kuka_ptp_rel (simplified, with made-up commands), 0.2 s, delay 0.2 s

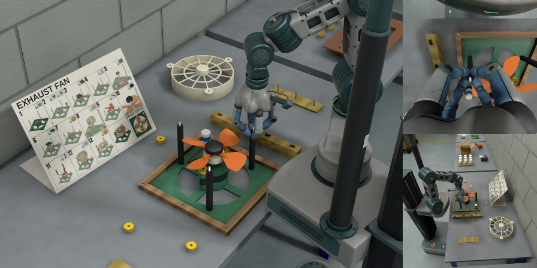R joints 58 -111 -3 131 0 52 -3, 309 74 943, 0 0 -100, 56 83 0, 10, tips 0 -14 156, 15 0 157, 0 16 156, -14 0 157. Torso joints 577. Base. Camera -609 1089 2024, 58 -52 -63, -67 -74 0

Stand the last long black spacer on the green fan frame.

GRIP(22.4)
SET_thumb({thumb_x 0.0, thumb_y -5.3, thumb_z 0.4})
SET_index({index_x 4.9, index_y 0.0, index_z 0.4})
SET_middle({middle_x 0.0, middle_y 4.6, middle_z 0.4})
SET_ring({ring_x -5.0, ring_y 0.0, ring_z 0.5})
